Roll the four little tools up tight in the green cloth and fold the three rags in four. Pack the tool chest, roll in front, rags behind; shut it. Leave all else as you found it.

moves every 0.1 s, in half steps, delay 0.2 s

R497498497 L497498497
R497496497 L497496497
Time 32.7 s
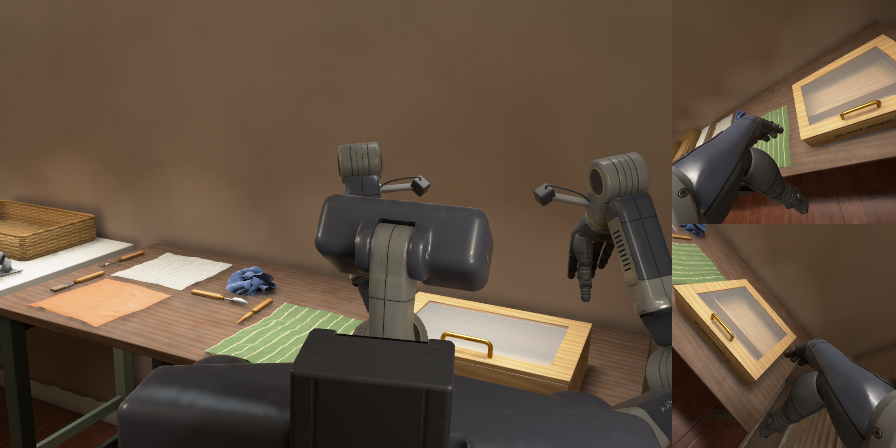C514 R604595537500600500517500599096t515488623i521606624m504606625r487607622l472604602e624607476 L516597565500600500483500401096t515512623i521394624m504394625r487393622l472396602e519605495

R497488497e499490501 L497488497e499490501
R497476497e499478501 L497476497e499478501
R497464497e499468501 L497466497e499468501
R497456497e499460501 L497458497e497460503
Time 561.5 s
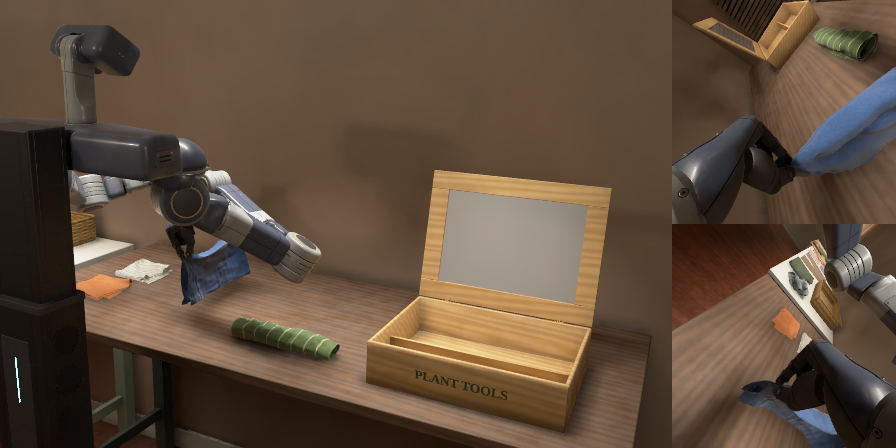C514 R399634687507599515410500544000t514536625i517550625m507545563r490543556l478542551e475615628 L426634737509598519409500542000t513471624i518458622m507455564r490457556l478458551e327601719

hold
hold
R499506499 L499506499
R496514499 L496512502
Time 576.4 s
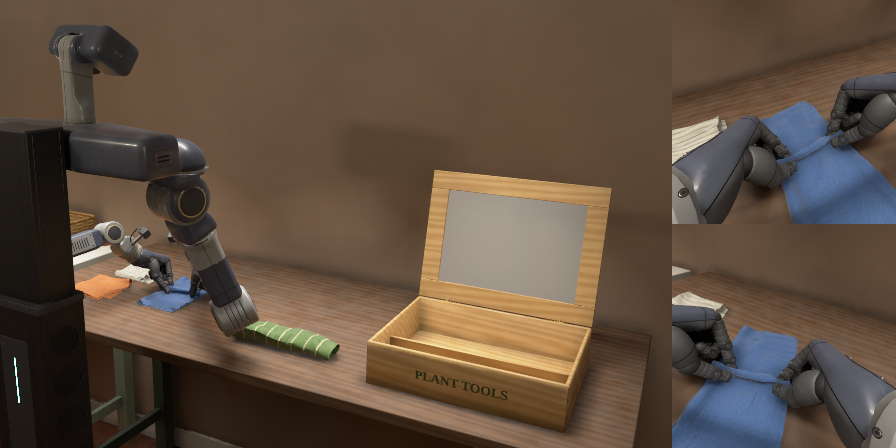C514 R399672723460589521545499589000t518538625i518554626m507543571r490541563l479539557e442644618 L378673731541589480455501411000t519465625i518450625m507457568r490460561l479460555e292642662

Ri501479491m500500497r500500497l500500498 Lm500500497l500499498
Rm500500497l500500498 Lm500499498r500499498
Rm500500497r500501497l500501498 Lm500499498l500499499
Rm500500497l500501498 Lm500499499r499499499l500499499
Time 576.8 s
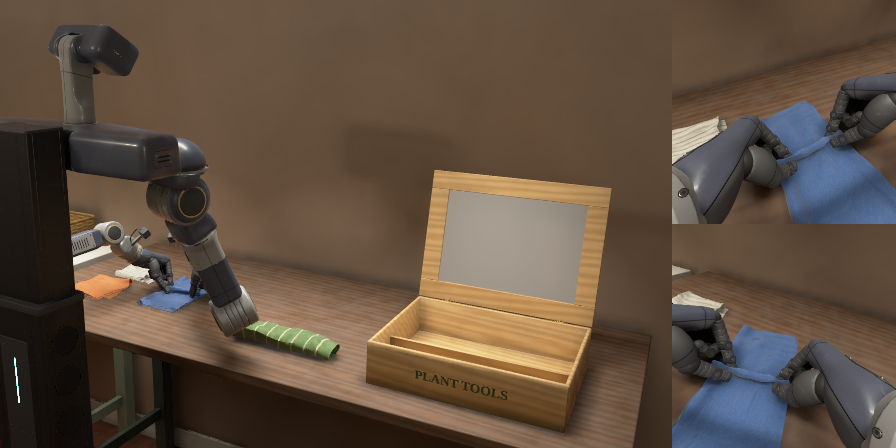C514 R399672723460589522545499589000t517539625i517554626m506543568r490540560l479540555e442644618 L378673731541589480455501411000t519465625i518450625m507457564r490459558l479459552e292642662

Rm500500497r500501498l500501498 Lm500499499
Rm500501498l500501498 Lr500499499
Rr499501499 Lr500499499
Rm500501499r499501499l500501499
Lr500499499
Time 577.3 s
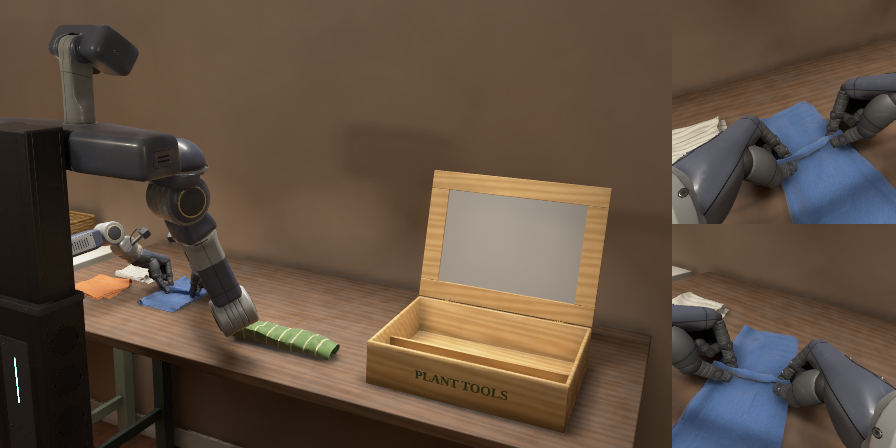C514 R399672723460589522545499589000t517539625i516554626m506544563r490542557l478541551e442644618 L378673731541589480455501411000t519465625i518450625m507455563r490458556l478458551e292642662

Rr500501499
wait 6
R501502499 L501500499
R501496499 L501496499
R500488497 L501488499
R500480497 L500480497t498482494i501515494
R500476497 L500474497
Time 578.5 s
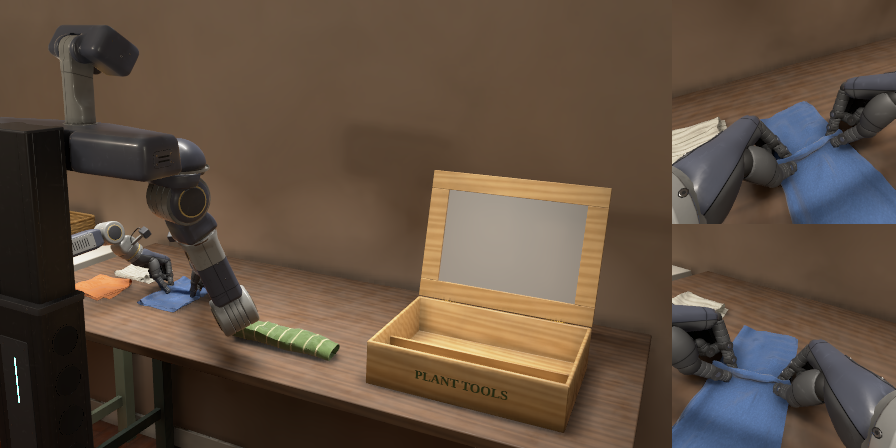C514 R399672723460589521545499589000t516539625i516554626m506545563r490543556l478542551e442644619 L378672731541589480455501411000t518465625i518450625m507455563r490457556l478458551e292642662

R500474497 L500474497i501516493
R500474497 L500476497t499481493i500517492
R501476499 L500476497t500480493
R501480499e510492512 L501476499
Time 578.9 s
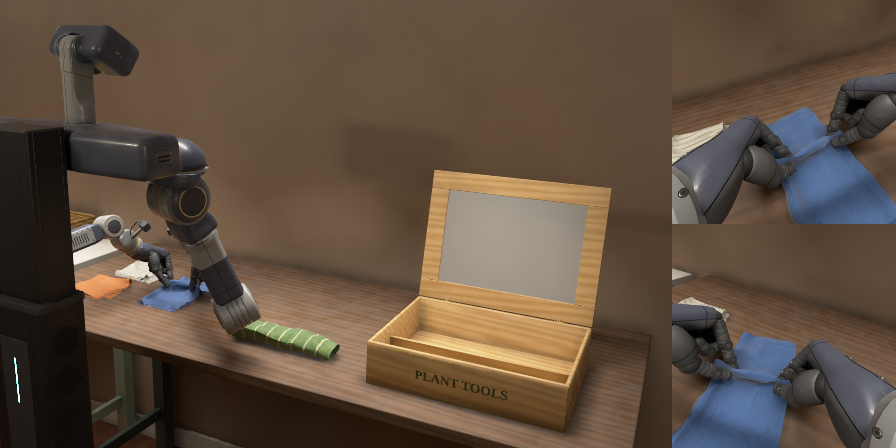C514 R399667722460589521545499589000t516539625i516554626m506545563r490543556l478542551e443643620 L378667731541589480455501411000t516465625i518450625m507455563r490457556l478458551e291641663

R500480497e510492512 L501480499i503518492
R500484497 L500486497t501480493
R500490497 L500490497i503519492
R501494499 L499494499
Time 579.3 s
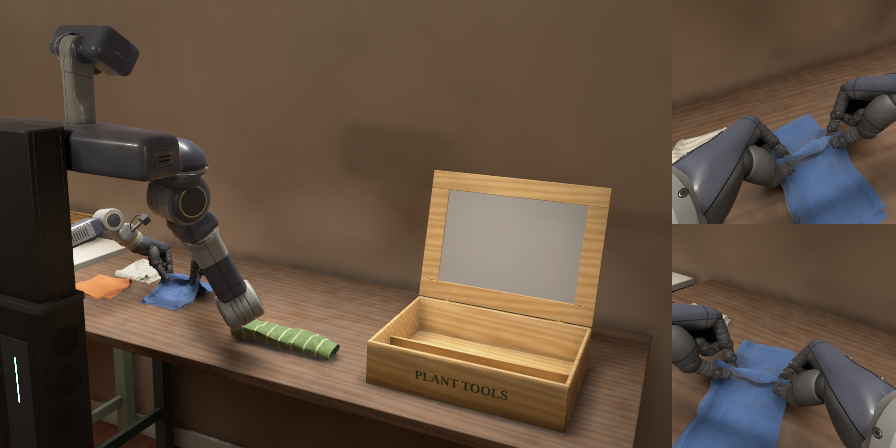C514 R399662722460589521545499589000t516539625i516554626m506545563r490543556l478542551e445642622 L378663731541589480455501411000t516464625i517449625m507455563r490457556l478458551e291641666

hold
hold
R500500497
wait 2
R500492497 L500492497
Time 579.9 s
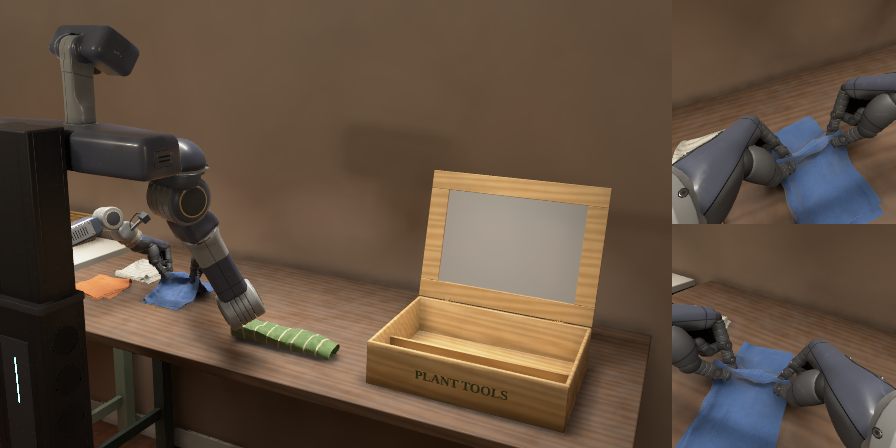C514 R399662723460589521545499589000t516539625i516554626m506545563r490543556l478542551e445642623 L378662732541589480455501411000t516464625i518450625m507455563r490457556l478458551e291640666

R500484497 L500484497
R500476497 L501474499
R500468497 L501468499e491488524
R500464497 L500464497
R500462497499500501500 L499462499
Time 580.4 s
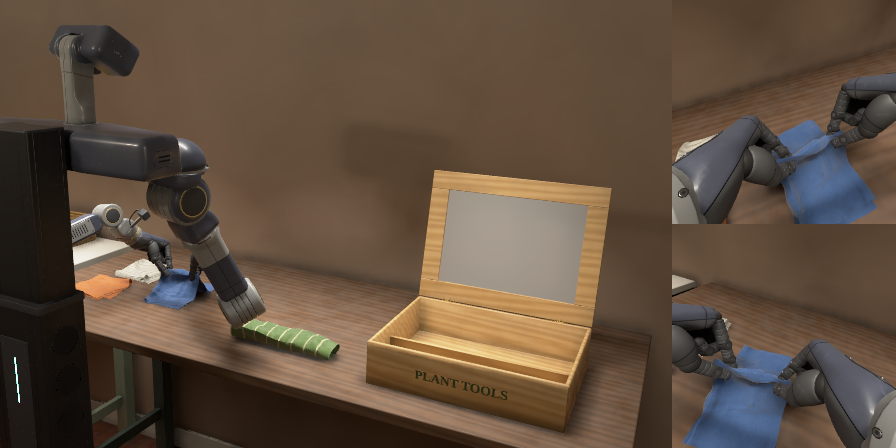C514 R399660722460589521545499589000t516539625i516554626m506545563r490543556l478542551e446641624 L377660732541589480455501411000t516464625i518450625m507455563r490457556l478458551e290640668

R500462497 L501462499
R500462497 L501462499
R500462497 L501462499
R500462497e513482524 L500460500
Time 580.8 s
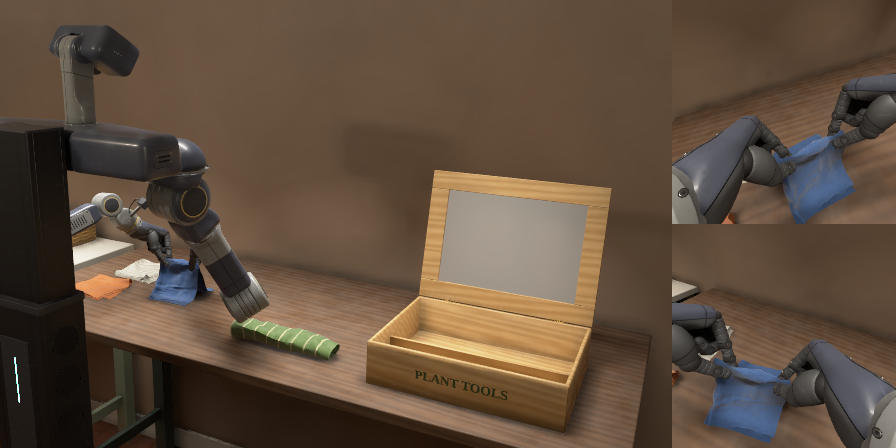C514 R399651722460589521545500589000t516539625i516554626m506545563r490543556l478542551e447639628 L378651732541589480455501411000t516464625i518450625m507455563r490457556l478458551e288637673

R500460497 L500460500497500500500
R500462497 L500462497
R501466496 L500466497500500500500
R501470496 L500470497
